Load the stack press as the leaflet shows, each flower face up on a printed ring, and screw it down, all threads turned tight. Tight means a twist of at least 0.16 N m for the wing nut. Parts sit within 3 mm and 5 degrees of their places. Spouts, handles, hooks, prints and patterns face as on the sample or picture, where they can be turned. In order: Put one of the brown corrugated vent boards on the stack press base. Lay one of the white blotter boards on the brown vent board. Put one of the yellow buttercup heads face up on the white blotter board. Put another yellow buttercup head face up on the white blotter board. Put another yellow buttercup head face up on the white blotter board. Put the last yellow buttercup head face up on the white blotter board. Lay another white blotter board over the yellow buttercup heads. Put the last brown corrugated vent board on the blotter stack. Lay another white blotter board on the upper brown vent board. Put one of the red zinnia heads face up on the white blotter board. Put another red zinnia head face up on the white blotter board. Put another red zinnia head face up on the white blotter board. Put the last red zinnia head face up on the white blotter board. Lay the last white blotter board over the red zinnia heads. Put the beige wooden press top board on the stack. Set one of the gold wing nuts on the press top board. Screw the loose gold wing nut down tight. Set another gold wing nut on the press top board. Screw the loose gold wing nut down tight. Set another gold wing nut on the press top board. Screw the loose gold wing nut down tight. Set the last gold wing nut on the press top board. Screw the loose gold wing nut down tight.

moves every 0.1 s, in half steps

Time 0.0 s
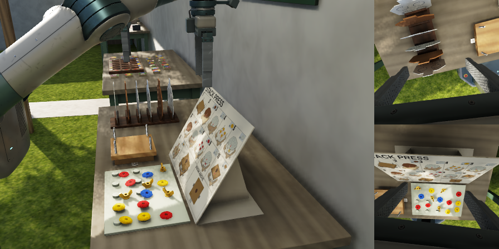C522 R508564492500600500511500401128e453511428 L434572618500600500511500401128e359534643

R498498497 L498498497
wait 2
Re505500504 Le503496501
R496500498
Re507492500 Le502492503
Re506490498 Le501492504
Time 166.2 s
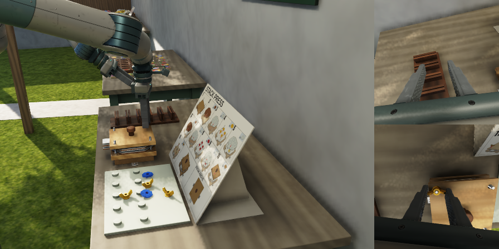C522 R456628567500600499495499400039e452531487 L444605623576564509511501401050e341524673

hold
R499498498
R499498498500500500504
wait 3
R499498498502500499514
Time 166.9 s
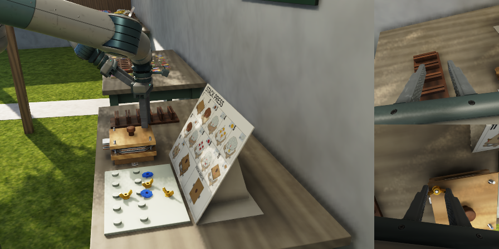C522 R456628567500600499489499401038e452531487 L444605622576564509511501401050e341524672

hold
hold
hold
R499492496
R499480496
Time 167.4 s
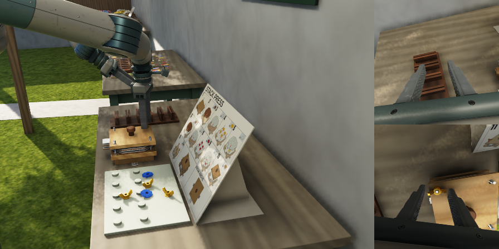C522 R456627567500600500489500401052e453531487 L444605623576564509511501401050e341524672

R502466484500496500500
R505458468500492500500
R513460441500484500497e528468448
R522474413500476500500e531470424
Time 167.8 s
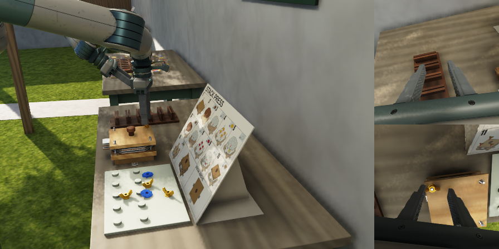C522 R457621563501600500494500400049e456527481 L444605623576564509511501401050e341524672

R526490391498468501500e528478409
R528502383499464503500e523486398
R528508380499462503500e518490397
R530514379498462501500e512490396
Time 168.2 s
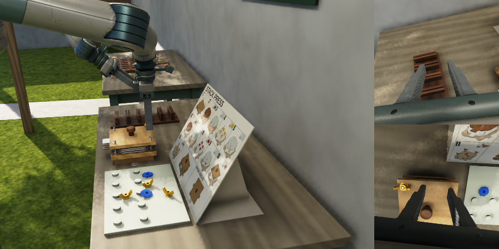C522 R461621547500600500511500401049e460524464 L444605622576564509511501401050e341524673

R532516378500460500500e508490396
R532518378500460500500e503490400
R532522375500460500500e498492400
R530524376500460500500e494494405
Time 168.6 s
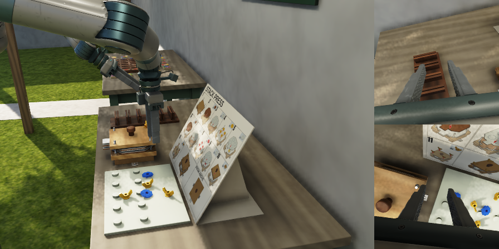C522 R467624523500600500538500407049e461522445 L444605623576564509511501401050e341524673

R529526375500460500500
R532528375498460501500
R532528375498460501500
R530530376500460500500e481494417
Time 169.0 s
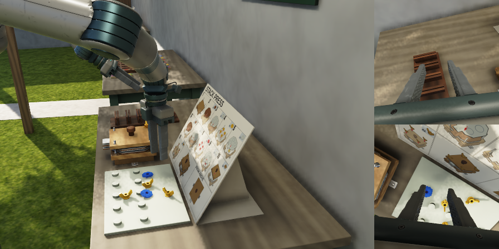C522 R473629502500600500559500419049e459521428 L444605622576564509511501401050e341524673

R532528378499460498500e479492422
R531528381499460498500e478492428
R527524396499466498500e480498441
R519520417500474500500e483496453
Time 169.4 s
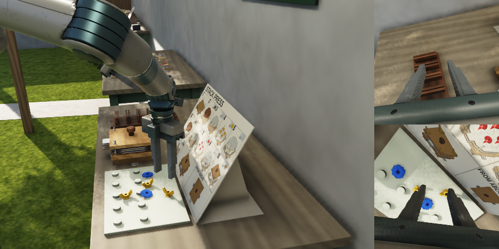C522 R479635481500600500576500435049e455520414 L444605622576564509511501401050e341524673

R512512449500484500500e489500473
R507504474500492500500
hold
hold
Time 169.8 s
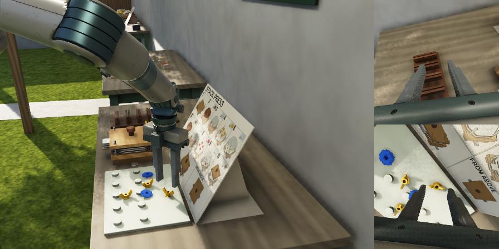C522 R480636475500600500581500441049e453519410 L444605622576564509511501401050e341524673

hold
hold
R496506498
R498514497
R498526497500502500500
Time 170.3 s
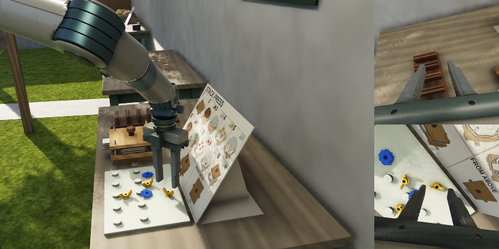C522 R480637475500600500581500441049e453520411 L444605622576564509511501401050e341524673

R499532498500504500500
R499534498
R497530499
R499522498
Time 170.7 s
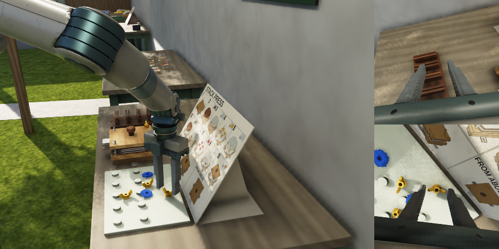C522 R480643475500600500580500440049e453524412 L444605622576564509511501401050e341524673

R497514499
hold
hold
hold
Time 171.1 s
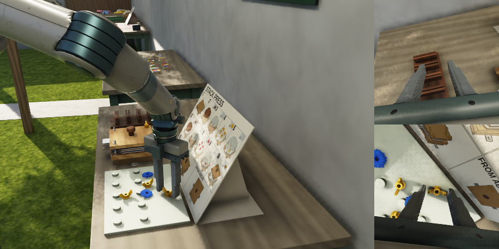C522 R480645475500600500580500440049e453525413 L444605622576564509511501401050e341524673

R499498498500500500493
hold
R499498498500500500493
hold
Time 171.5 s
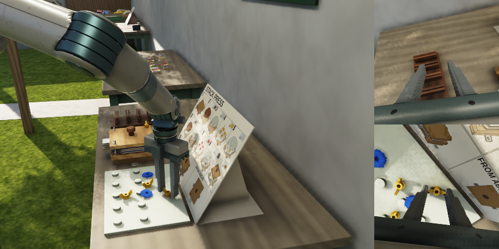C522 R480645475500600500580500440039e453525413 L444605622576564509511501401050e341524673

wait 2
R499494498500500500493
R497484499500500500504
R492466506500504500500
R479450519500508500500
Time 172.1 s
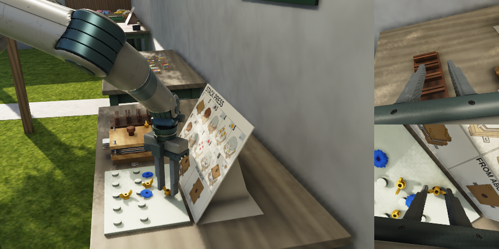C522 R480643475500600500579500439039e453524412 L444605622576564509511501401050e341524673

R463444539500516500500e510472508
R445446561500526500500e514478522
R431454577500532500500
R423462583500536500500
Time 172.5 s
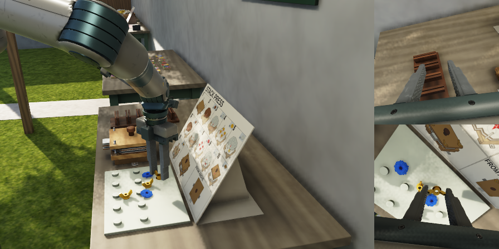C522 R472634484500600500571500429039e455520415 L444605622576564509511501401050e341524673

R421466587500538500500
R419468588500540500500
R418470590501540502500e514516565
R417472589501540502500e514516572
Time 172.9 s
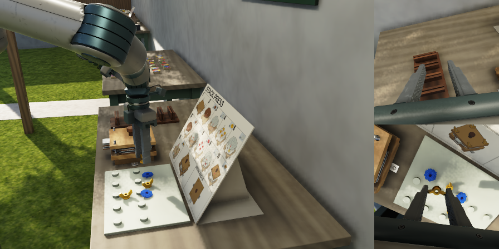C522 R459628500500600500552499415039e457523424 L444605622576564509511501401050e341524673

R417474589501540502500
R417474589500540500500
R419472588500540500500
R422472585502538499500
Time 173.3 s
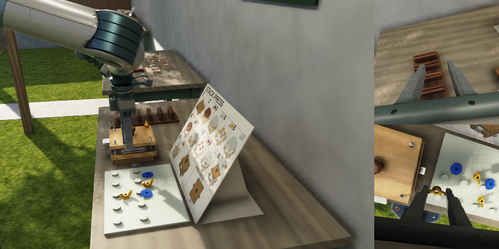C522 R445624516500600499530499405039e459527437 L444605623576564509511501401050e341524673

R432476574502534499500e501522577
R447482557503526501500e499514563
R466488535501516502500e499508542
hold
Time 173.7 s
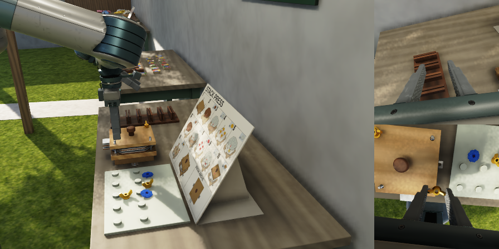C522 R436621526500600500515500401039e459530449 L444605623576564509511501401050e341524673

hold
hold
R496500501500502500500
R492502503
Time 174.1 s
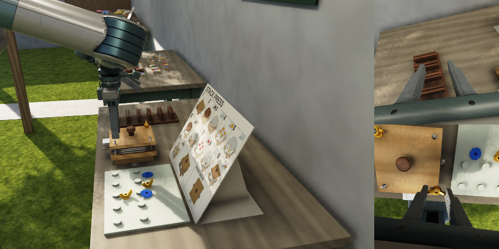C522 R434620528500600500512500401039e459530449 L444605622576564509511501401050e341524673

R488506508
R485510510
R485514510
R490514507
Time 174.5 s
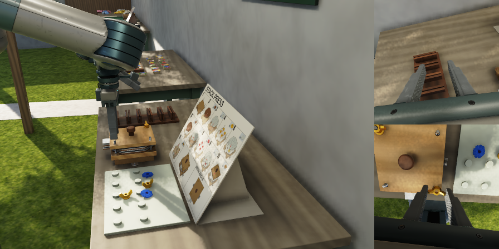C522 R432622530500600500512500401039e458532452 L444605623576564509511501401050e341524673

R495516503502496499500
R497516499502490499500
R499516498500484500500
R498514497500480500500
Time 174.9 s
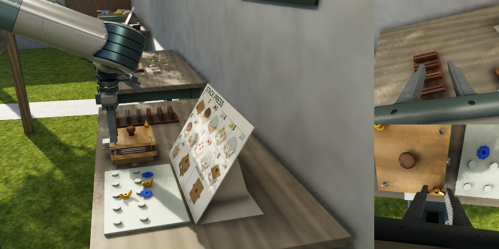C522 R432625530500600500517500401039e458534453 L444605622576564509511501401050e341524673

R499510498500480500500
R498506497500492500500
R498504497500536500500
R498504497500586500500e486534490
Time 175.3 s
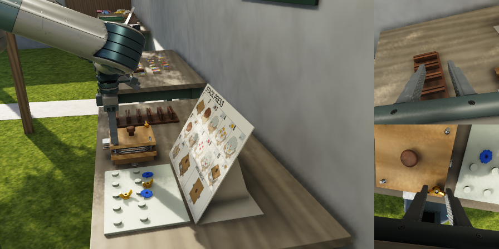C522 R432626530500600500519500402039e457534453 L444605622576564509511501401050e341524673

R498504497500622500500
R498504497500628500500
R498498497500592500500
R498494497500550500500
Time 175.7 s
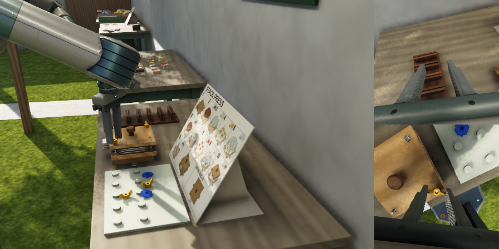C522 R432626530500600500454500411039e454542450 L444605622576564509511501401050e341524673

R498492497
hold
hold
hold
R498492497500500500513
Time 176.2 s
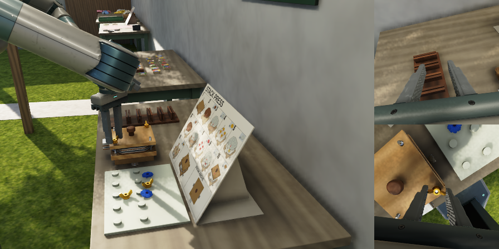C522 R432626530500600500447500415039e453544449 L444605623576564509511501401050e341524673

hold
hold
hold
R491500504
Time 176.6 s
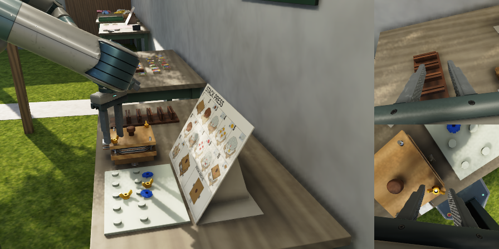C522 R432625530500600500447500415052e454543449 L444605622576564509511501401050e341524673

R475498517500502500500e499502527
R463496517500504500500
R461494502
R482496483500498500500
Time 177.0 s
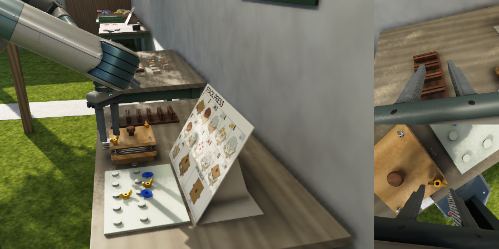C522 R427625533500600500445500416052e453544453 L444605623576564509511501401050e341524672

R514496471500490500500
R545498463500484500500
R555500453500482500500
R547500447500482500500
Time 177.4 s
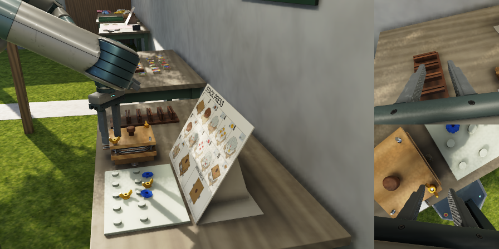C522 R430625528500600500451500413052e454541447 L444605622576564509511501401050e341524672

R524500443500482500500e508476447
R496498447500480500500
R471498457500480500500
R451498473499480498500
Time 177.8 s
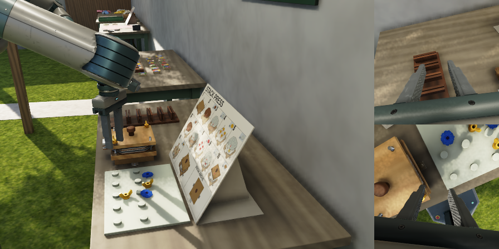C522 R434625519500600500461500408052e455538438 L444605623576564509511501401050e341524673

R439500495500482500500
R440500518500482500500
R451500535498480501500
R475498545500480500500
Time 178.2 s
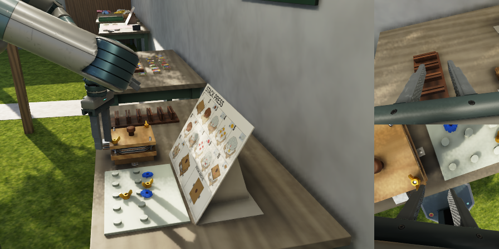C522 R424625520500600500473500404052e454541443 L444605622576564509511501401050e341524673

R503498548500480500500e508488552
R531498539500480500500
R554498527500480500500
R567498506501482502500
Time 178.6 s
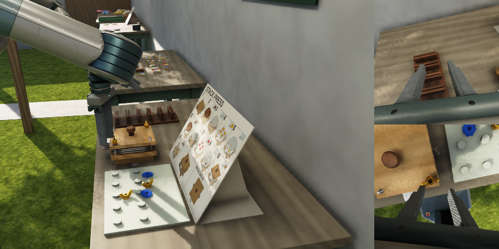C522 R426625527500600499484499401052e456538450 L444605623576564509511501401050e341524673

R570498487503482501500
R563498468502482499500
R541498453502480499500
R511498447499480498500e504480459
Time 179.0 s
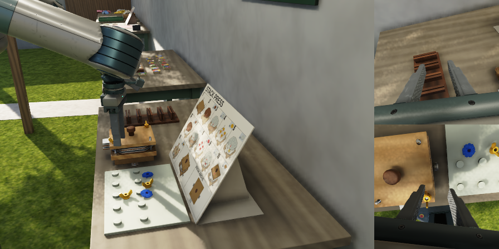C522 R438625524500600500497500400052e457534444 L444605622576564509511501401050e341524673

R483498449499482498500e502486463
R457500461500482500500e498496479
R441500477500482500500e498506497
R437500499500480500500
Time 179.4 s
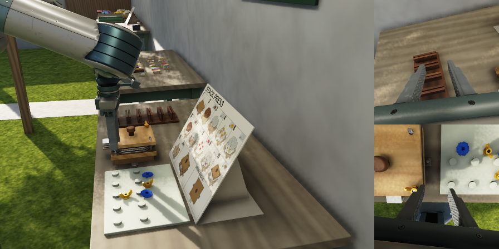C522 R434625517500600500508500400052e457533439 L444605622576564509511501401050e341524673

R443500519500480500500
R465498538500480500500
R491498547498480501500
R518498548500480500500
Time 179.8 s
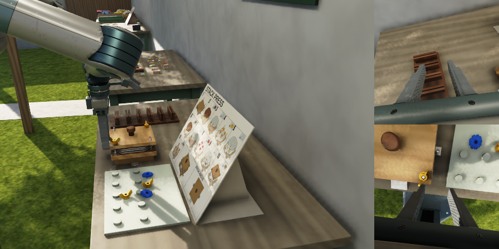C522 R427625522500600500520500402052e457535447 L444605622576564509511501401050e341524673

R542498544501480502500
R560498529502482499500e509474518
R570498511502482499500
R565498490502482499500
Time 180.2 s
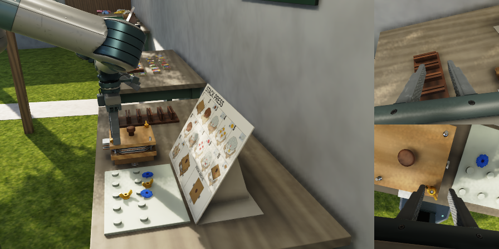C522 R435625528500600500531500405052e459531451 L444605623576564509511501401050e341524673

R548500468500482500500
R522500454500482500500
R497498445500480500500
R471498450502480499500
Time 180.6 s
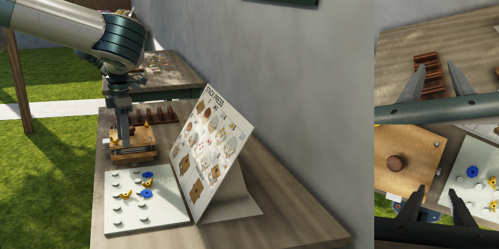C522 R441626523500600500542500409052e459528445 L444605623576564509511501401050e341524673

R452500460500480500500
R441500479500482500500e499502503
R441500501500480500500
R457498526500480500500
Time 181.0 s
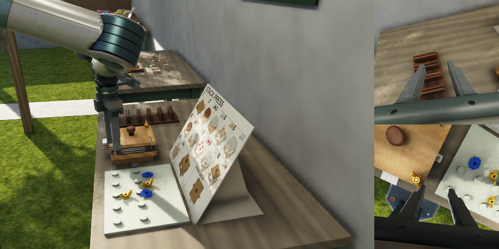C522 R434626518500600500551500414052e459529443 L444605622576564509511501401050e341524673

R477498544500480500500
R501498555500482500500
R526498557500482500500
R548498547500482500500
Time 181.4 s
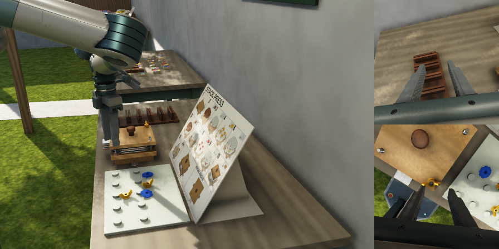C522 R432626526500600500561500421052e459529452 L444605623576564509511501401050e341524673

R561498534500480500500
R562498509502480499500
R552498484502480499500e506480484
R534498461502482499500e507478467
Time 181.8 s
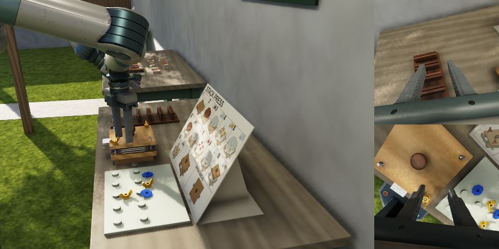C522 R441626530500600500571500429053e460526454 L444605623576564509511501401050e341524673

R512498446502482499500
R487500441500482500500
R464500447500480500500
R451500463499480498500
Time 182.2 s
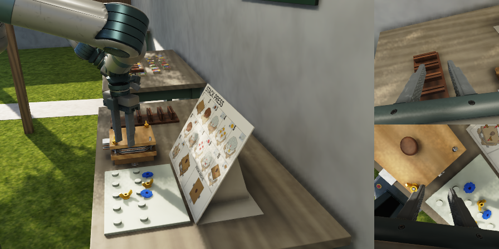C522 R442626523500600500577500436052e461523446 L444605622576564509511501401050e341524673

R444500484500480500500
R453500512500484500500
R466498539
R473500547
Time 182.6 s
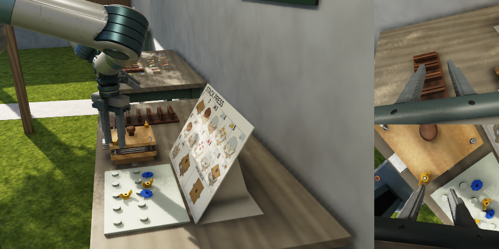C522 R434626522501600500584500445052e461525449 L444605622576564509511501401050e341524673

R472502540e497508550
R479504531
R495506525500500500500
R506506520
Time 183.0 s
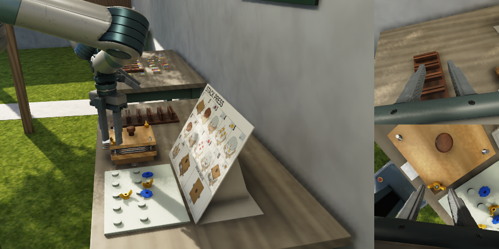C522 R431627529500600500584500446052e460526456 L444605623576564509511501401050e341524673

R508504512
hold
hold
hold
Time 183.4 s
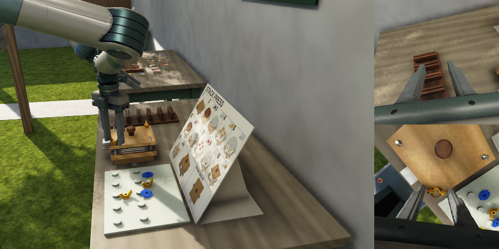C522 R432628530500600500584500446052e460526457 L444605622576564509511501401050e341524672

R497498499500500500493
hold
hold
R498498497500500500493
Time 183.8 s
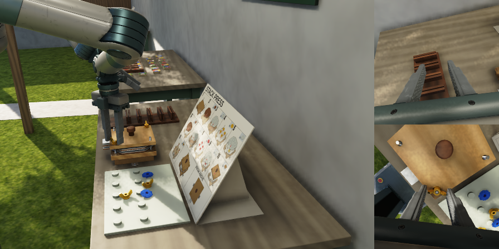C522 R432628530500600500584500446039e460526458 L444605623576564509511501401050e341524673

hold
R498498497500500500493
hold
hold
R498498497500506500500
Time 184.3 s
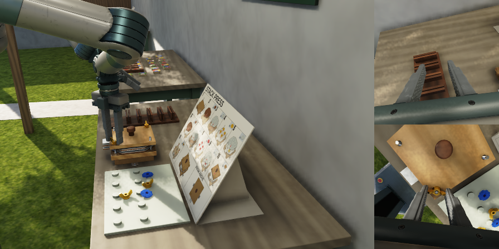C522 R432628530500600500584500446039e460526458 L444605623576564509511501401050e341524673

R498498497500530500500
R498498497500560500500
R498498497500580500500
R498498497500590500500e489534483
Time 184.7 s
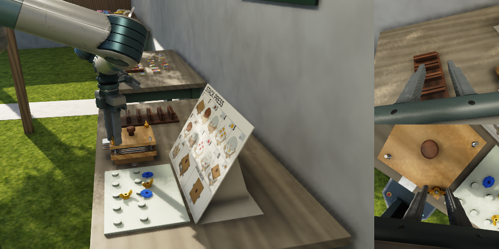C522 R432628530500600500566500424039e459530456 L444605623576564509511501401050e341524673

R498498497500590500500
R498498497500592500500
R498498497500592500500
R499498498502588499500e486536486
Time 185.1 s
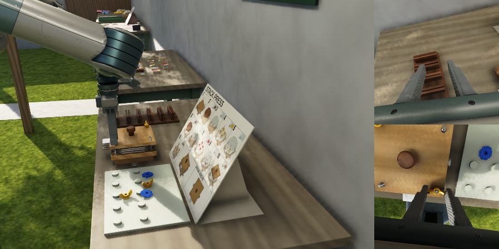C522 R432628530500600499511499401039e457536453 L444605623576564509511501401050e341524673

R499498498502562499500
R499498498502534499504
hold
R498500497500502500504
